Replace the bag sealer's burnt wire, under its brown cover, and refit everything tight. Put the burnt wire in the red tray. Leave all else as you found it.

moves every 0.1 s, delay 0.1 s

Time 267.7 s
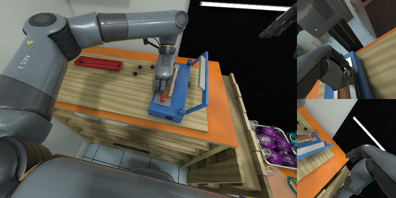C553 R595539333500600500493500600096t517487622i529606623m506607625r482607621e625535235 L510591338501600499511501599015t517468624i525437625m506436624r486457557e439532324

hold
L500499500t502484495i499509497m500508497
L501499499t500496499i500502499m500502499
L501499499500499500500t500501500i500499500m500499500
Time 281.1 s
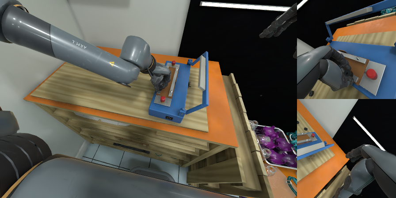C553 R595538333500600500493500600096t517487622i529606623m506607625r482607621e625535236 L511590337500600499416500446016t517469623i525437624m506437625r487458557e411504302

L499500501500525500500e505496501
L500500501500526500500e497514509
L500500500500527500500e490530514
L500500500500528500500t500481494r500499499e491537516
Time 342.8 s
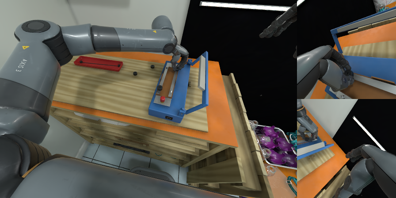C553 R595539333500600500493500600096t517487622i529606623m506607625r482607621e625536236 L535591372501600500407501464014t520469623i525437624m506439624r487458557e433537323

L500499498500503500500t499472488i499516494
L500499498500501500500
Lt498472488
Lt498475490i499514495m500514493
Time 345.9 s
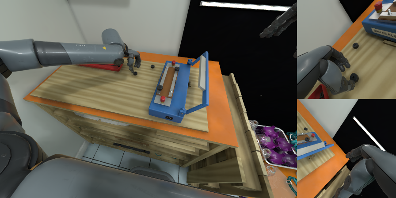C553 R595538333500600500493500600096t517487622i529606623m506607625r482607621e625536236 L477603386501600499452500413034t517478623i526428625m506427625r487460567e399536306

hold
L500505499
L500511499
L500513500
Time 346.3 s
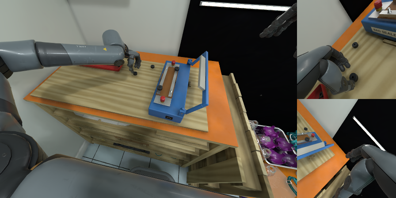C553 R595538333500600500493500600096t517487622i529606623m506607625r482607621e625536236 L477605386500600499452499412034t517478623i526428625m506427625r487460567e399537307

L500512500e502502502
L500510500
L501508500
L500506499
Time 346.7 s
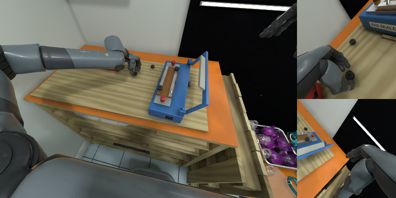C553 R595538333500600500493500600096t517487622i529606623m506607625r482607621e625536236 L477610386500600499452499412034t517478623i526428625m506427625r487460567e399539308

hold
hold
hold
Lt500498500i500503500m500503500
Lt500496501i500505500m500505500
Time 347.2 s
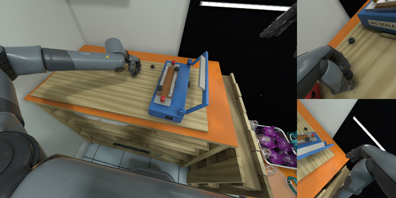C553 R595538333500600500493500600096t517487622i529606623m506607625r482607621e625536236 L477611386500600499452499412034t517478623i526428625m506427625r487460567e399539307

Lm500505500
Lt500496500i500505500m500505500
Lt500495500i500505500m500505500
Lt500495500i500505500m500505500
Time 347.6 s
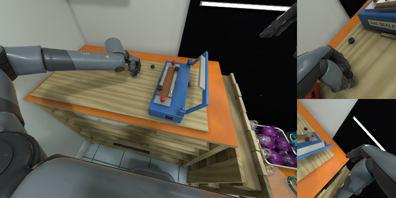C553 R595538333500600500493500600096t517487622i529606623m506607625r482607621e625536236 L477611386500600499452499412023t517474624i525434625m506434625r487460567e399539307

Li500505500m500505500
Lt500499500i500501500m500501500
Lt500494498i500502499m500502499
Lt501489497i500504498m500503498r500500497
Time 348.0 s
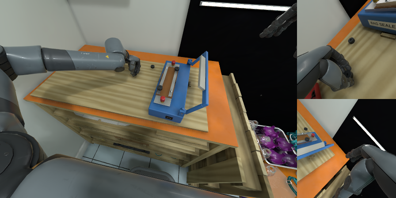C553 R595538333500600500493500600096t517487622i529606623m506607625r482607621e625536236 L477611386500600499452500412019t517473624i525437625m506437625r487460567e399539307

L500498500t501487496i500506498m500505497
L501489499500497500500r500500497
L504477496501494500500i499506498m500506498r500500497
L512467487501486500500r500500497
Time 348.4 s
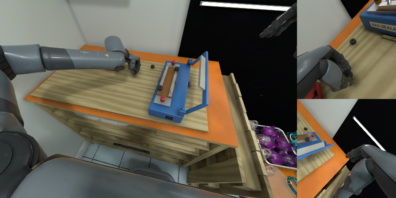C553 R595538333500600500493500600096t517487622i529606623m506607625r482607621e625536236 L478607386500600499455500411017t517470623i525437624m506437624r487460563e399538307

L520461477500478500500r500500497
L528462469499472500500e512486508
L534467463499469500500r500499497e522486515
L537471460500467500500e534488521
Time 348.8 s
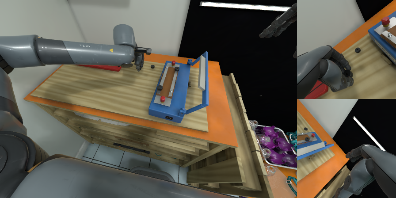C553 R595539333500600500493500600096t517487622i529606623m506607625r482607621e625536236 L489590373501600499494500400017t517470623i525438624m506437624r487460559e404532310

L537476459500467501500e544489524
L537480458499467501500r500499498e552490524
L539483456499466501500e559487521
L540489456499466501500e565475513
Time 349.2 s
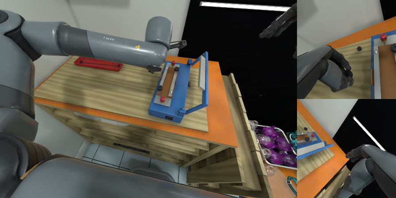C553 R595539333500600500493500600096t517487622i529606623m506607625r482607621e625536236 L503582357501600500537499407017t517470623i525438624m506437624r487458557e418529317

L540494456499467501500e568463502
L537502458500469501500e567463493
L531511464500472501500e560471488
L520517476499480500500e543483489
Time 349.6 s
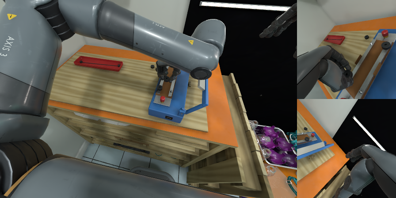C553 R595538333500600500493500600096t517487622i529606623m506607625r482607621e625535236 L519581339500600500576500435017t517470623i525438624m506437624r487458556e447515319

L510518489499488500500e524492493
L502512497500494500500e511497497
Le503498499
hold
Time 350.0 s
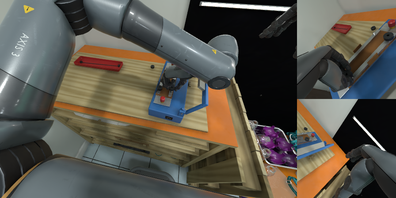C553 R595539333500600500493500600096t517487622i529606623m506607625r482607621e625536235 L523587334500600500586500449017t517470623i525438624m506437624r487458556e460511316

hold
L501500499t502487496i499507498m500507497r500499500e501497498
L501502500t502483495i499509498m500509496e503494496
L500502500e503494496
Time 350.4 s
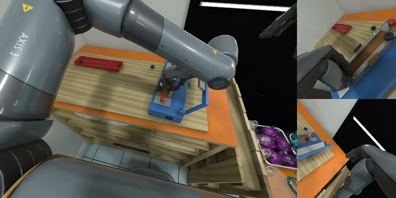C553 R595539333500600500493500600096t517487622i529606623m506607625r482607621e625536236 L524588334500600500586500449016t517470623i525438624m506437624r486457556e461509315

L500502500t502483495e503494496
L500503499e503494496
L500505500e504495496
L500506500e504495496
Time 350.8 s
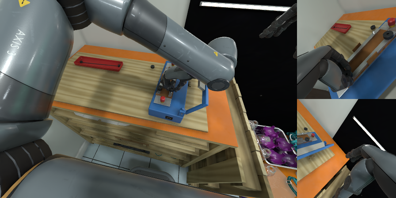C553 R595539333500600500493500600096t517487622i529606623m506607625r482607621e625536236 L524589334500600500586500449016t517470623i525438625m506437624r486457556e463507313

L500506500e504496497
Le502497498
hold
hold
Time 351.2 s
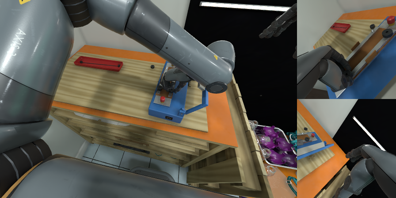C553 R595539333500600500493500600096t517487622i529606623m506607625r482607621e625536236 L524591334500600500586500449016t517470623i525438625m506437624r486457556e464506312

L499501500499519500500t503477492i499512496m500511495
L499500500499539500500t503476491m500512495
L499500499500549499500t503475491i499513495e467490499
L499500499500552499500m500512495
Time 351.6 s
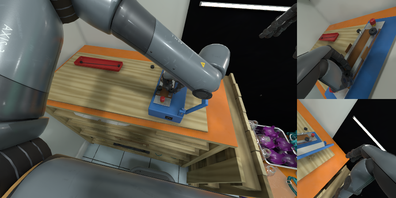C553 R595539333500600500493500600096t517487622i529606623m506607625r482607621e625536236 L524591334500600499553499415015t517470623i525439624m506438624r486457556e455503313

L499500499500554500500
L499500499500555500500e448503499
L499500499500554500500
L498500499500555499500e449510494
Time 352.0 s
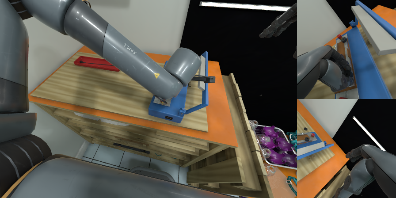C553 R595539333500600500493500600096t517487622i529606623m506607625r482607621e625536236 L524590334500600499485499401015t517470623i525439624m506438624r486457556e439503312

L498500500499555499500
L498500500500553500500e470503490
L498500500500542500500e488492489
L499500500500532499500
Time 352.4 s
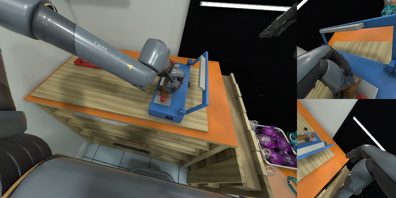C553 R595538333500600500493500600096t517487622i529606623m506607625r482607621e625536236 L524590333499600499415499447015t517470623i525438624m506438624r486457556e421504308

L499500501500527499500
L499500502500526500500e504497500
L499500501500527500500e495518510
L500500501500528500500e487538518
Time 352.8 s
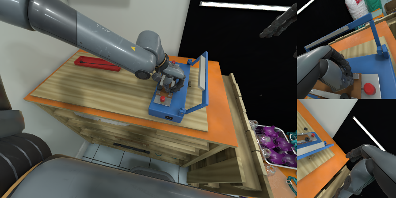C553 R595538333500600500493500600096t517487622i529606623m506607625r482607621e625536236 L523590334500600500402500481015t518470623i525439624m506438624r486457556e422502307

L499500501500529500500e489546519
L499500501500533500500e497550520
L499500501500542501500e508551521
L499499501500550501500
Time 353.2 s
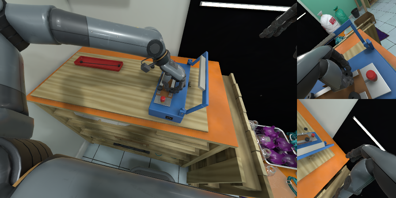C553 R595538333500600500493500600096t517487622i529606623m506607625r482607621e625536236 L523590334500600501407500537015t518470623i525438624m506438624r486457556e419526317

L499499501499554500500
L500499501499555500500e545519515
L500499501500555500500
L500499501500554501500e552506507
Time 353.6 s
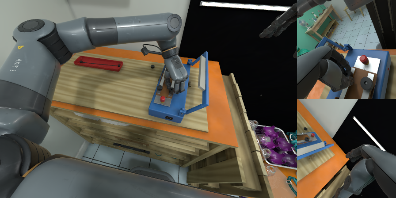C553 R595539333500600500493500600096t517487622i529606623m506607625r482607621e625535236 L523590334501600500464500593015t518470623i525439624m506438624r486457556e437536324

L500499501500550501500e547498502
L501499500501542501500
L500499500501523501500
L500499500501507501500
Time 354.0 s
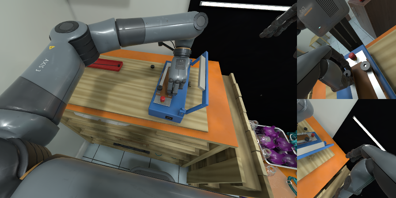C553 R595538333500600500493500600096t517487622i529606623m506607625r482607621e625535236 L523590334501600499521500598015t518470623i525438624m506438624r486457556e451536324

hold
hold
L500498500t501483495i499508498m500508497
L500498500500499500500t500496499i500502499m500502499
L500498500500498500500t500501500i500499500m500499500
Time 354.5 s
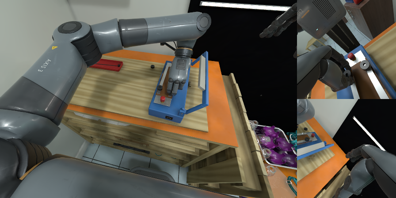C553 R595538333500600500493500600096t517487622i529606623m506607625r482607621e625536236 L523590334500600500521500598015t518470623i525438624m506438624r486457556e452536324

L500498500500495500500t500501500i500499500m500499500
L500499500500481500500t500502500i500499500m500499500
L500499500500466500500t500502500i500498500m500498500e473494500
L499500500500454500500t500504499i500496499m500496499
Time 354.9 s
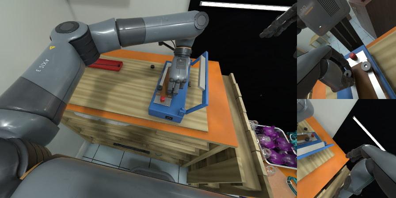C553 R595538333500600500493500600096t517487622i529606623m506607625r482607621e625536236 L523590334500600500508500600020t518472624i525436625m506436625r486457556e449536324

L499500499500448500500t500503500
L499500499500446499500m500498500e451487490
L499500499500446499500i500499500r500502504
L500500499500448500500t500499500i500499501r500503506e461477483
